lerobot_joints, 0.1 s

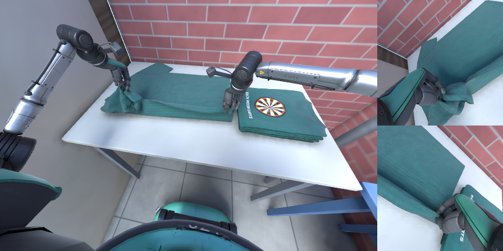R joints 99 31 -101 90 -106 70 -116, 548 -71 868, -32 1 -95, 95 -1 -32, 0, tips 17 42 123, 22 58 126, 2 57 125, -12 52 122, -28 53 109. L joints 46 55 -19 96 56 -89 15, 545 374 939, -19 0 -98, -98 1 19, 0, tips 14 -58 117, 21 -48 122, 3 -61 126, -12 -52 122, -28 -54 109. Torso joints 229. Base. Head 10 45. Camera 140 15 1272, 59 12 -80, 17 -98 -2
{"right_j1.pos": 99.2, "right_j2.pos": 30.9, "right_j3.pos": -101.1, "right_j4.pos": 89.7, "right_j5.pos": -105.8, "right_j6.pos": 70.4, "right_j7.pos": -116.1, "right_grip.pos": 0, "right_thumb_x.pos": 17.1, "right_thumb_y.pos": 42.4, "right_thumb_z.pos": 122.8, "right_index_x.pos": 22.1, "right_index_y.pos": 57.7, "right_index_z.pos": 125.5, "right_middle_x.pos": 2.4, "right_middle_y.pos": 56.8, "right_middle_z.pos": 124.8, "right_ring_x.pos": -12.5, "right_ring_y.pos": 51.6, "right_ring_z.pos": 121.9, "right_little_x.pos": -27.6, "right_little_y.pos": 52.9, "right_little_z.pos": 109.2, "left_j1.pos": 45.9, "left_j2.pos": 54.9, "left_j3.pos": -18.7, "left_j4.pos": 96.0, "left_j5.pos": 55.8, "left_j6.pos": -89.4, "left_j7.pos": 15.3, "left_grip.pos": 0, "left_thumb_x.pos": 14.1, "left_thumb_y.pos": -58.1, "left_thumb_z.pos": 116.5, "left_index_x.pos": 21.3, "left_index_y.pos": -47.9, "left_index_z.pos": 121.7, "left_middle_x.pos": 3.5, "left_middle_y.pos": -60.7, "left_middle_z.pos": 126.1, "left_ring_x.pos": -12.5, "left_ring_y.pos": -52.0, "left_ring_z.pos": 121.8, "left_little_x.pos": -27.7, "left_little_y.pos": -53.9, "left_little_z.pos": 109.4, "t1.pos": 229.5, "forward.pos": 0.0, "left.pos": 0.0, "turn_left.pos": 0.0, "pan.pos": 10.0, "tilt.pos": 44.9}

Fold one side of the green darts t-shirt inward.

{"right_j1.pos": 98.2, "right_j2.pos": 28.2, "right_j3.pos": -100.0, "right_j4.pos": 82.7, "right_j5.pos": -100.8, "right_j6.pos": 71.9, "right_j7.pos": -121.6, "right_grip.pos": 0, "right_thumb_x.pos": 21.7, "right_thumb_y.pos": 80.8, "right_thumb_z.pos": 98.5, "right_index_x.pos": 19.1, "right_index_y.pos": 32.4, "right_index_z.pos": 113.4, "right_middle_x.pos": 4.3, "right_middle_y.pos": 44.6, "right_middle_z.pos": 118.9, "right_ring_x.pos": -12.5, "right_ring_y.pos": 52.3, "right_ring_z.pos": 121.8, "right_little_x.pos": -27.5, "right_little_y.pos": 52.8, "right_little_z.pos": 109.2, "left_j1.pos": 53.2, "left_j2.pos": 49.4, "left_j3.pos": -23.4, "left_j4.pos": 86.6, "left_j5.pos": 52.6, "left_j6.pos": -90.0, "left_j7.pos": 11.9, "left_grip.pos": 0, "left_thumb_x.pos": 20.7, "left_thumb_y.pos": -77.7, "left_thumb_z.pos": 102.0, "left_index_x.pos": 19.6, "left_index_y.pos": -35.2, "left_index_z.pos": 114.8, "left_middle_x.pos": 5.1, "left_middle_y.pos": -44.9, "left_middle_z.pos": 118.5, "left_ring_x.pos": -12.5, "left_ring_y.pos": -51.9, "left_ring_z.pos": 121.7, "left_little_x.pos": -27.6, "left_little_y.pos": -53.8, "left_little_z.pos": 109.4, "t1.pos": 229.5, "forward.pos": 0.1, "left.pos": 0.0, "turn_left.pos": 0.0, "pan.pos": 10.0, "tilt.pos": 44.9}
